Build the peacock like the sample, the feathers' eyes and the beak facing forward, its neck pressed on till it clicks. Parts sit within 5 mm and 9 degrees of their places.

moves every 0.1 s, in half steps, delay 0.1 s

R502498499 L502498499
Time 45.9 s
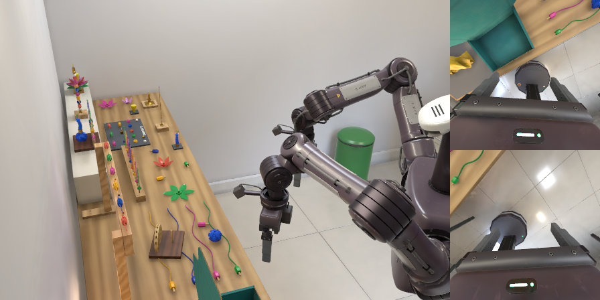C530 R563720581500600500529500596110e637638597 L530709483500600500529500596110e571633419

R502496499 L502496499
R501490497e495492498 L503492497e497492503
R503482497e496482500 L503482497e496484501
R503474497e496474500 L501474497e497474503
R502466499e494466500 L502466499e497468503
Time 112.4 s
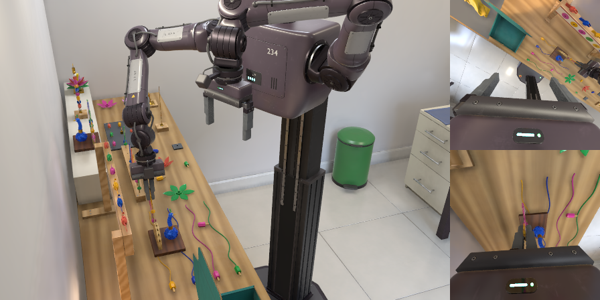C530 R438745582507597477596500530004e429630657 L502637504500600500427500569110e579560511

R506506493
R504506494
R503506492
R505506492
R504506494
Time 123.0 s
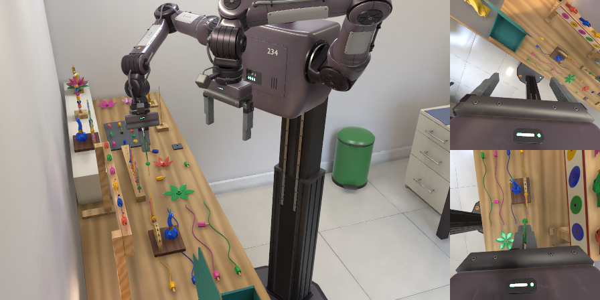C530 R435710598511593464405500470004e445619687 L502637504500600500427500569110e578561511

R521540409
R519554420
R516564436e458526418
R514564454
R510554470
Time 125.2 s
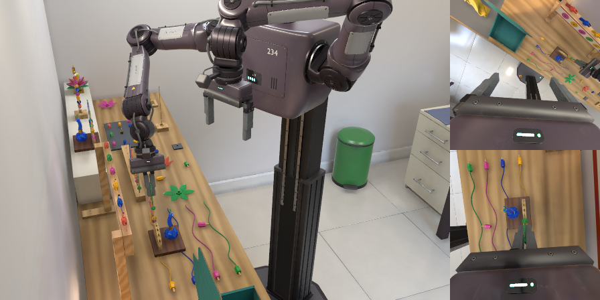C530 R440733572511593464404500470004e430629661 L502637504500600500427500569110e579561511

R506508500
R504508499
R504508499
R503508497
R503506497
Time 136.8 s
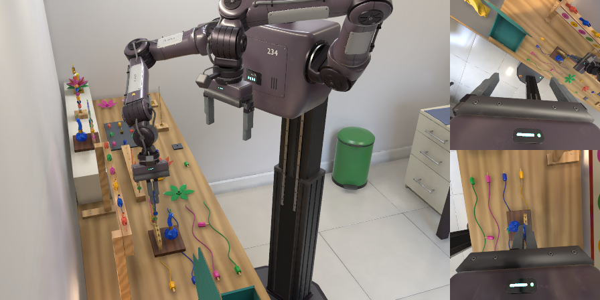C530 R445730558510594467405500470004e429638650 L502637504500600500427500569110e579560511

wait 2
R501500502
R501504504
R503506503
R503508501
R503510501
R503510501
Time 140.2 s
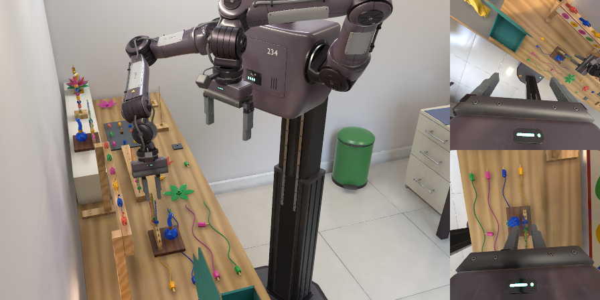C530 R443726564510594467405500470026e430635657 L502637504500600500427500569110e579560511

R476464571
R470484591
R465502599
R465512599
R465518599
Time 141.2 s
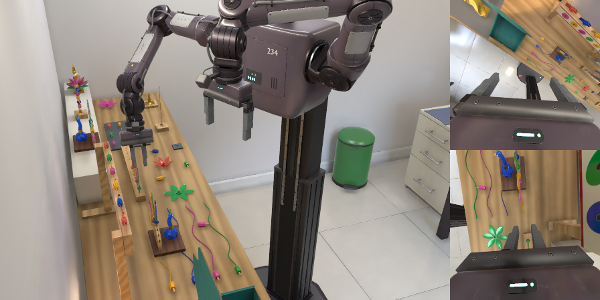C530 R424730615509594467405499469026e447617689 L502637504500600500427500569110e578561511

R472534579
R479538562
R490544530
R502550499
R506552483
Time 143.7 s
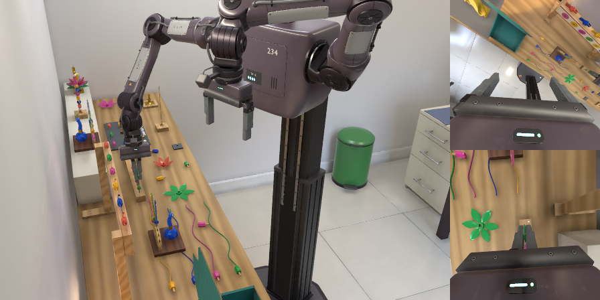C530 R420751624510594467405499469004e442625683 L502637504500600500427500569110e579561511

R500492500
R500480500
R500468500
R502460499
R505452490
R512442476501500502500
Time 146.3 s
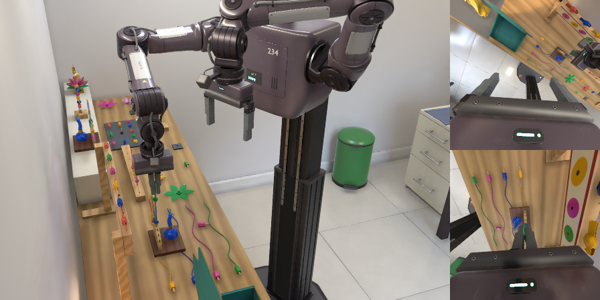C530 R450714541499600501404500471004e432619606 L503637503500600500427500569110e579560511

R498580516503500501500
R498564522
R499544520
R497528514
R499516509
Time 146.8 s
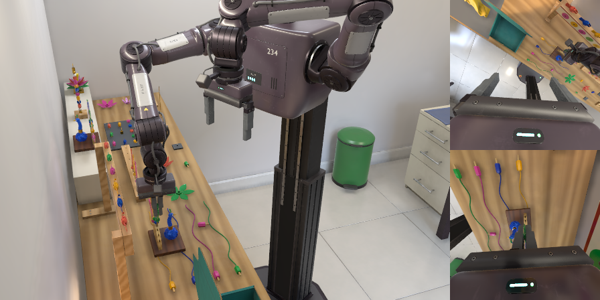C530 R449733545499600503404500471004e433628605 L503637504500600500427500569110e579560511

hold
hold
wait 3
R501498504
hold
hold
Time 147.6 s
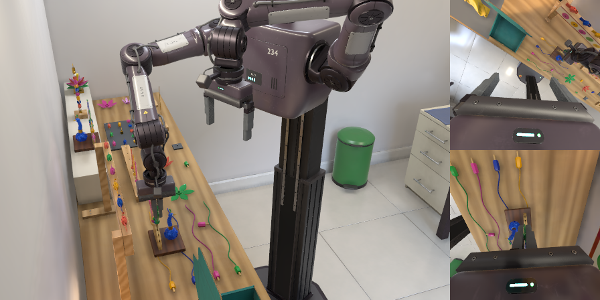C530 R449734545499600503404500471004e433628605 L503637504500600500427500569110e579560511

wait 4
R501500502
R503504503
R503508503
R501508504
R500508506
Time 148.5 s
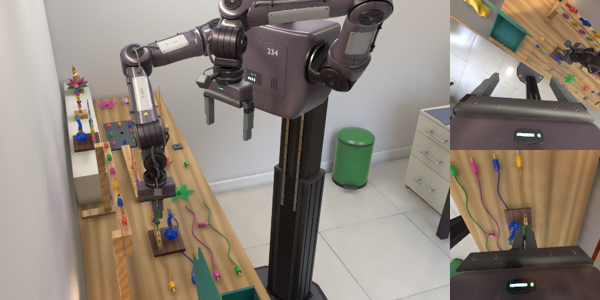C530 R449735545499600503404500471004e433629605 L503637504500600500427500569110e579560511

R498508507
R498508507
R500508504
R500510504
R500510506
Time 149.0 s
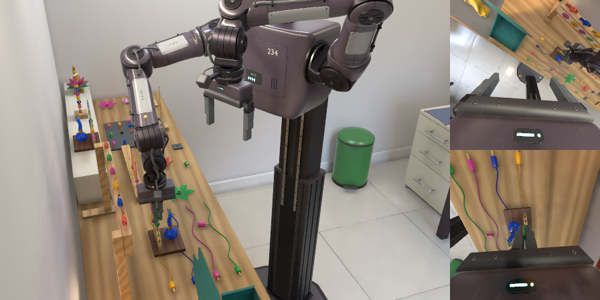C530 R448738546499600503404500471004e433630606 L503637504500600500427500569110e579560511

R500508506
R500508506
R500508506
R500508506
R500508506
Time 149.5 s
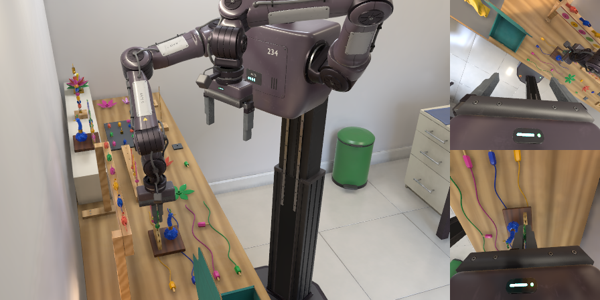C530 R448741548499600503404500471004e433632606 L503637504500600500427500569110e579560511

R500508506
R502506506
R501502504
hold
hold
R501500502500500500522
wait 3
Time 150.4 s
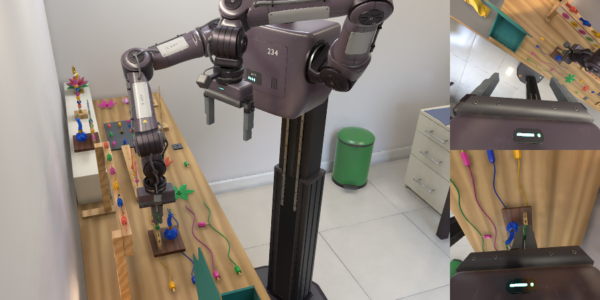C530 R448742548499600503404500471004e433633607 L503637504500600500427500569110e579560511

hold
hold
hold
hold
R503490501
R503478501
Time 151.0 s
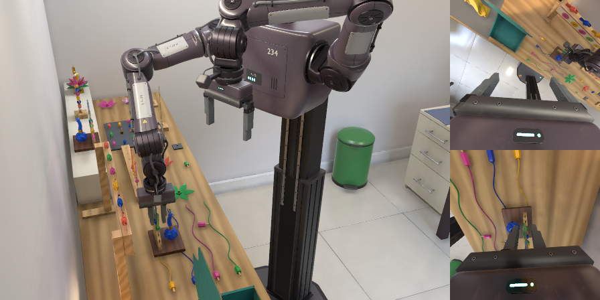C530 R448742548499600503404500471026e433632607 L503637504500600500427500569110e579560511

R503460501e496476500
R502440499e493464503
R500432504
R498434516499500498500
R488444537492500497500
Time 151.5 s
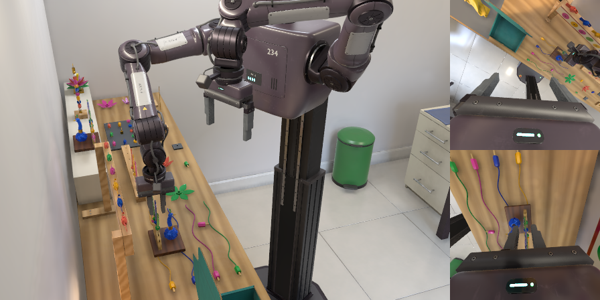C530 R448729549499600503404500471026e430624611 L503637504500600500427500569110e579560511

R478458564483500496500
R472472584476500492500
R470482591470498490500
R469492593469498491500e513496668
R469498593470500490500
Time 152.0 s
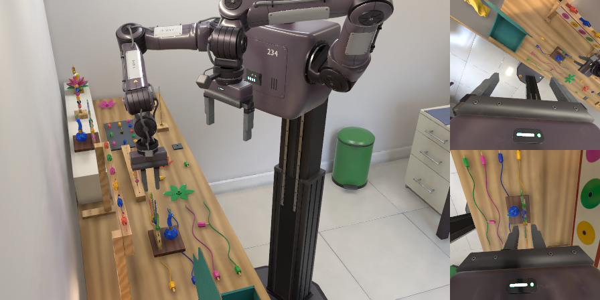C530 R440720571506598480405500470026e427620652 L502637504500600500427500569110e579560511

R470500591470500490500
R470504591469500491500
R469506593469500492500
R469506593469498492500
R469508591469498491500
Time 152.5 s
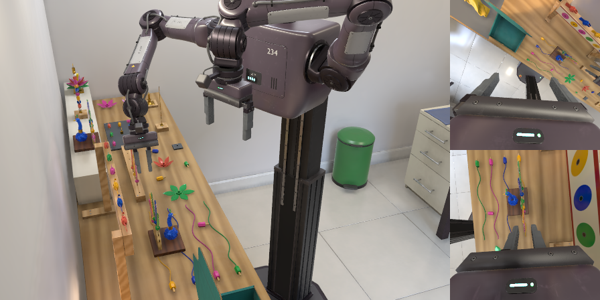C530 R431721596515587453405499469026e445620688 L502637504500600500427500569110e579560511

R469512593471500492500
R469514593478500493500
R470516595488500496500e525498520
R469518593496500500500e515502516
R469522593
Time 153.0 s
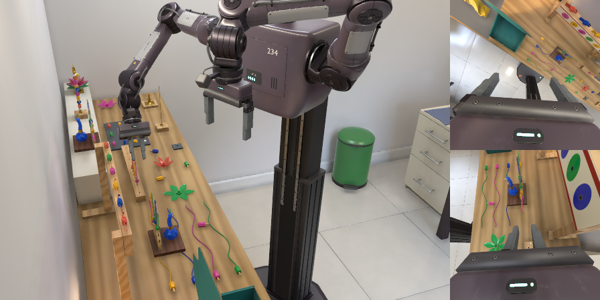C530 R423725619519577439405499469026e456619697 L502637504500600500427500569110e578560511

R470526595
R471528597500500500500
R469530593
R471532586
R475534574
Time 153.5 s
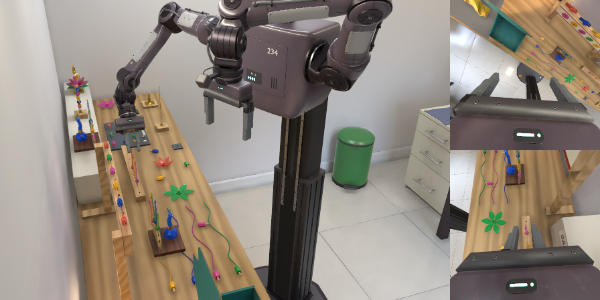C530 R414733645519576438405499469026e453619695 L502637504500600500427500569110e578560511

R483534556e465510471
R492534531
R504536499
R508538476
R513540467e477526468
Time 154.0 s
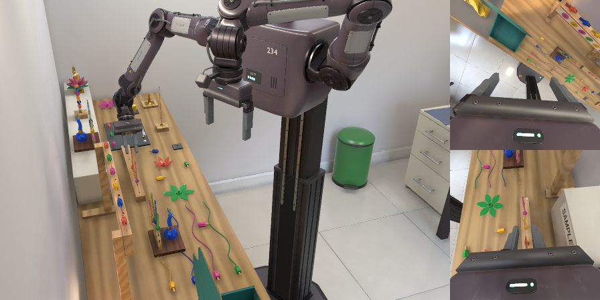C530 R410743654519576438405499469026e444623686 L502637504500600500427500569110e579560511

R512534470e488526479
R509524479e495524487
R506512489
hold
R503498497
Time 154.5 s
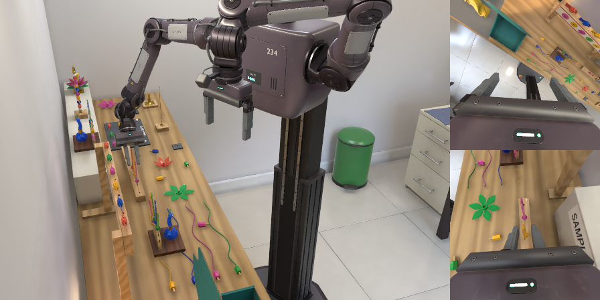C530 R412751648519577439405499469026e442627683 L502637504500600500427500569110e579561511

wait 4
R504498499
hold
hold
hold
R502496499500500500474
hold
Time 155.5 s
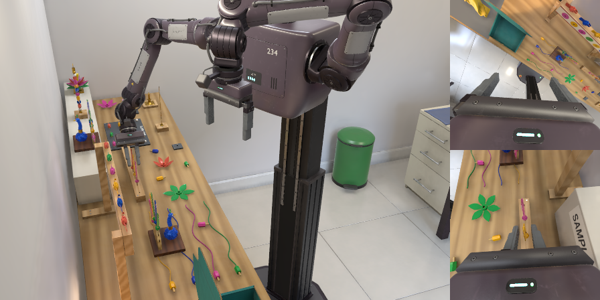C530 R412751648519577439405499469026e442627683 L502637504500600500427500569110e579561511

hold
hold
hold
hold
R502492499
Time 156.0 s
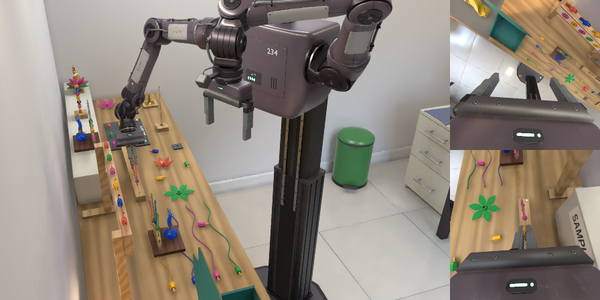C530 R412751648519577439405499469004e442627683 L502637504500600500427500569110e579561511

R502480499
R503468501
R503456501
R506444498
R513430495
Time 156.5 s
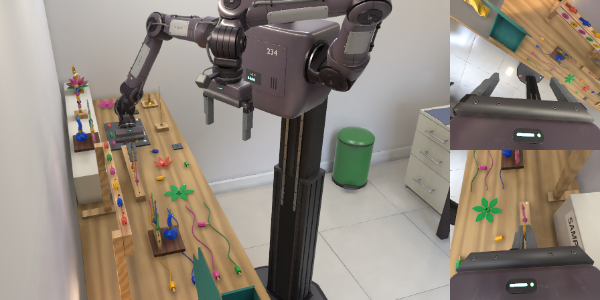C530 R412743648519577439405499469004e447620689 L502637504500600500427500569110e579561511

R527420487503500501500
R544414475507500502500
R558422461511500502500
R568434448514500503500
R573450438514500503500
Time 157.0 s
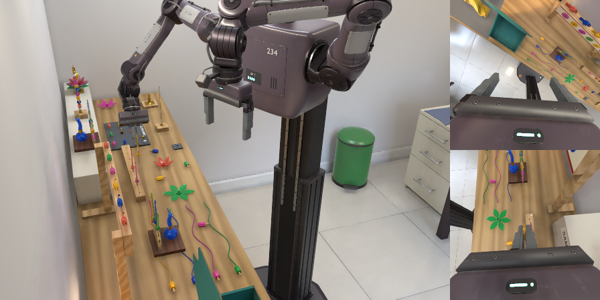C530 R424721639516582445405499470004e462607701 L503637504500600500427500569110e579561511

R574462431514500503500
R570470426514500503500
R568476420514500503500
R567482417514500503500
R563486414514500503500
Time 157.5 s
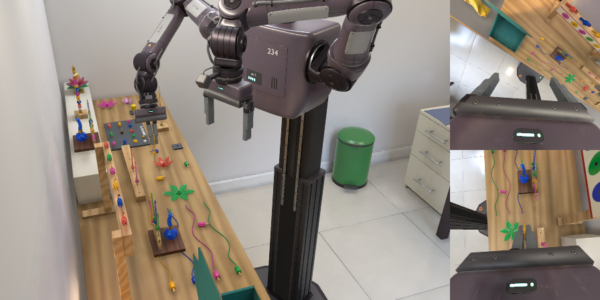C530 R443713618513589457405500470004e463605701 L502637504500600500427500569110e578561511

R558490411515500505500
R555494408515500505500
R550496406515500505500
R545496404515500505500
R542498403515500505500
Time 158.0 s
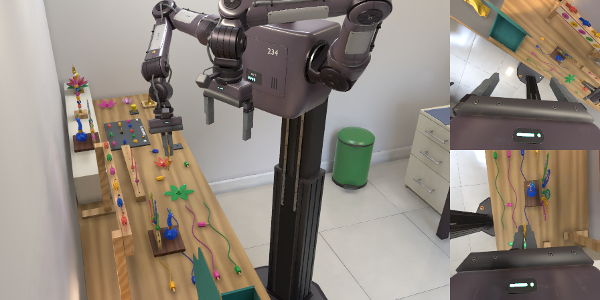C530 R456712596510595469405500470004e442622683 L502637504500600500427500569110e578561511

R539502401517502504500e419568345
R534504399517502504500e437550329
R531504396515500505500e459528325
R529506397515500505500e477500327
R521508398515500505500e493472331
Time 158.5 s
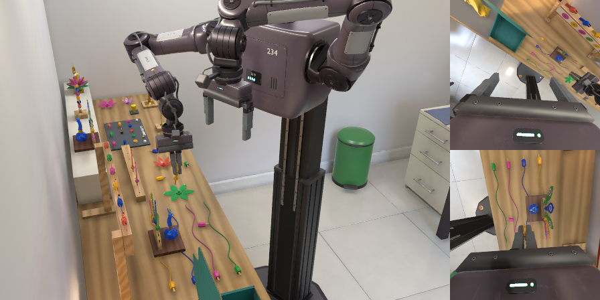C530 R464713568505598483404500470004e427632639 L502637504500600500427500569110e579560511

R515512398515500505500e511458339
R506516397515500505500e531456347
R496520399515500505500e544476368
R488526402515500505500e556498382
R480538415512500504500e562498393
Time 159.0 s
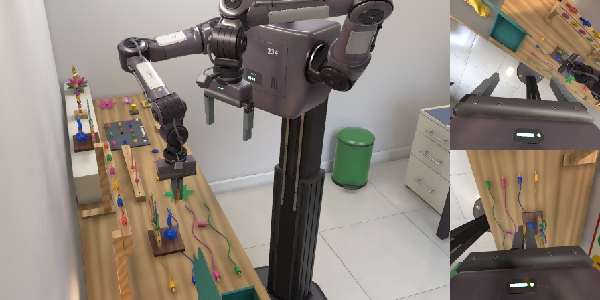C530 R465718539501600499404500471004e436625599 L503637504500600500427500569110e579560511

R467548429510500503500e561502414
R458558458506500504500
R459566494503500503500
R466564522
R475552535500502500500
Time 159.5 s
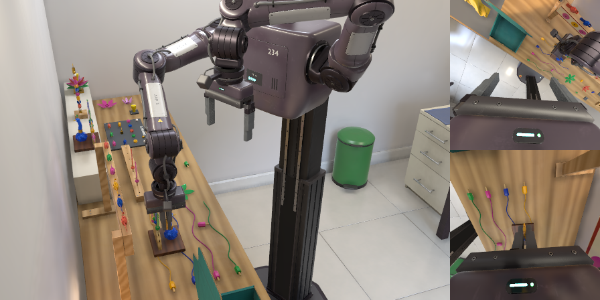C530 R455733527498600507404500471004e445630587 L503637503500600500427500569110e579560511

R486540535
R493526526
R498512516
hold
hold
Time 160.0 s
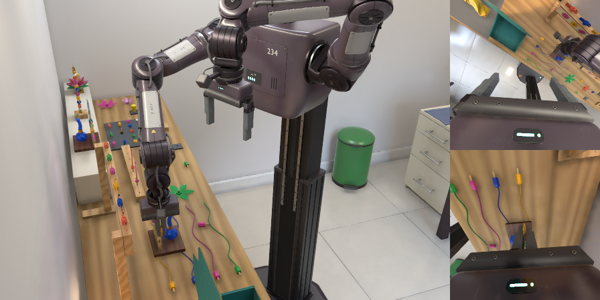C530 R452741533498600507404500472004e443633591 L503637504500600500427500569110e579560511

hold
hold
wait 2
R500500504
hold
hold
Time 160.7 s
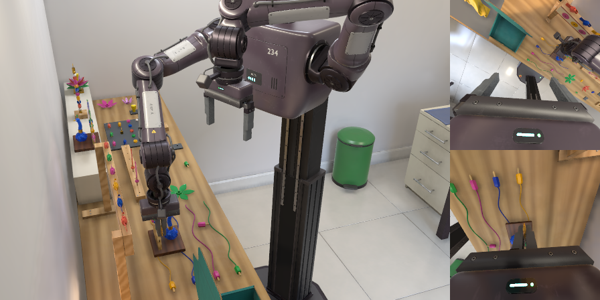C530 R452742533498600507404500472004e443633591 L503637504500600500427500569110e579560511

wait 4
R501500504
R500502506
R499504509
R499506509
R499506509
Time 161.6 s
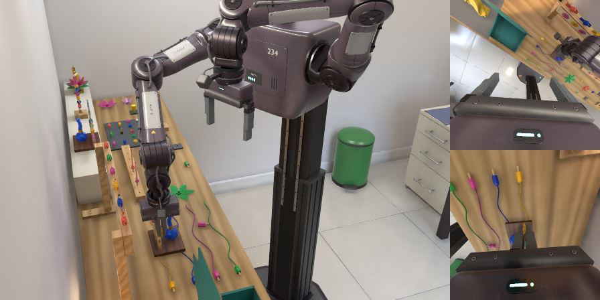C530 R452743534498600507404500471004e443634592 L503637504500600500427500569110e579560511

R497506510
R498506511
R500506511
R499506509
R499506509
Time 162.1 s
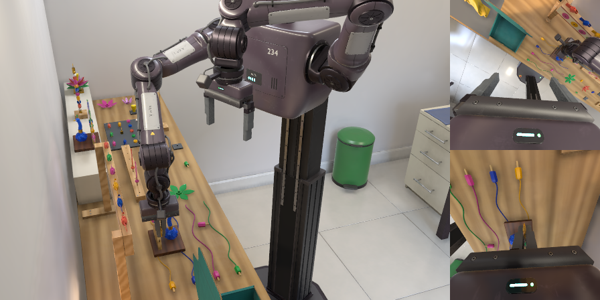C530 R451745536498600507404500471004e442635593 L503637504500600500427500569110e579560511

R497506510
R500506511
R500506511
R499506509
R499506509
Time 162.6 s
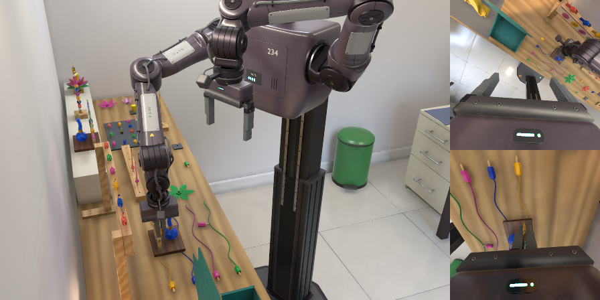C530 R451747538498600507404500471004e442636594 L503637504500600500427500569110e579560511

R498506511
R499506509
hold
hold
hold
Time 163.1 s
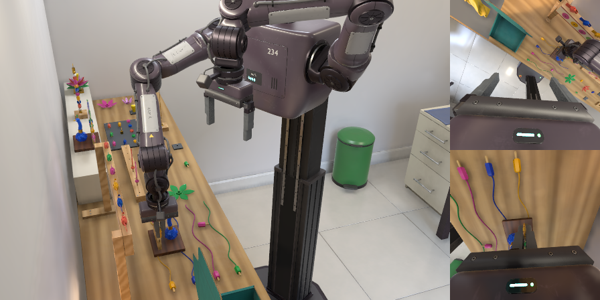C530 R450748539498600507404500472004e441637595 L503637504500600500427500569110e579560511

hold
R501500504500500500522
hold
hold
hold
hold
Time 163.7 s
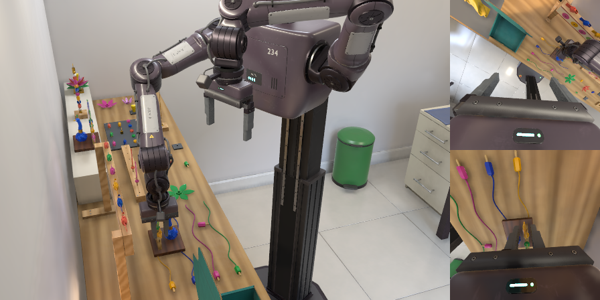C530 R450749540498600507404500472026e441637595 L503637504500600500427500569110e579560511

hold
R500490500
R500480500
R502460499e493474503
R504438499e489462504
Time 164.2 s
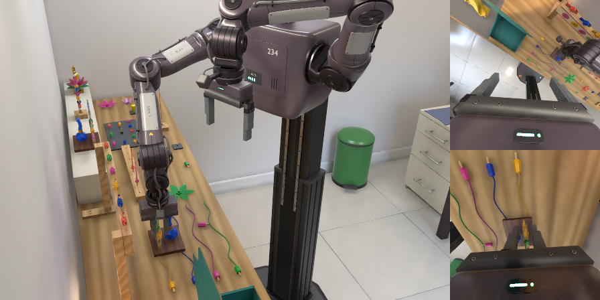C530 R450742539498600507404500471026e440634595 L503637504500600500427500569110e579560511

R501422502497500499500e480456516
R497416510496500500500e475454529
R492420529490498497500e463456559
R483432551480498493500e449460603
R474450572473500491500
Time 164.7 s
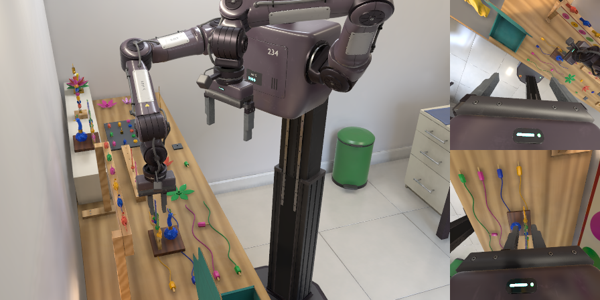C530 R449723544500600498404500471026e430621610 L503637503500600500427500569110e579560511

R471468586470500490500
R471480592468498489500
R470490595468498489500
R469498593469498491500
R470502591469500491500
